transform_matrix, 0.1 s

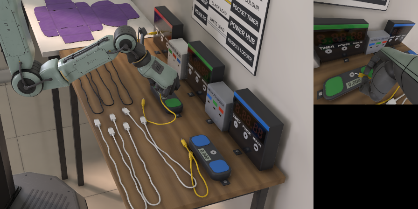R 549 176 848, -2 38 -92, 97 -21 -11, 0, tips 23 40 129, 26 63 132, 8 53 79, -14 51 71. Base. Camera 747 -1124 1702, -14 81 -57, 98 19 4
matrix: 0.239 0.971 -0.020 0.549 0.900 -0.213 0.380 0.176 0.364 -0.109 -0.925 0.848; gripper: 0.000; thumb: 0.023 0.040 0.129; index: 0.026 0.063 0.132; middle: 0.008 0.053 0.079; ring: -0.014 0.051 0.071
base: 0.000 0.000 0.000

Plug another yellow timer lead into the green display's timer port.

matrix: 0.435 0.898 0.066 0.551 0.823 -0.426 0.374 0.207 0.364 -0.109 -0.925 0.857; thumb: 0.024 0.057 0.120; index: 0.029 0.046 0.120; middle: 0.008 0.053 0.080; ring: -0.014 0.050 0.072
base: 0.000 0.000 0.001
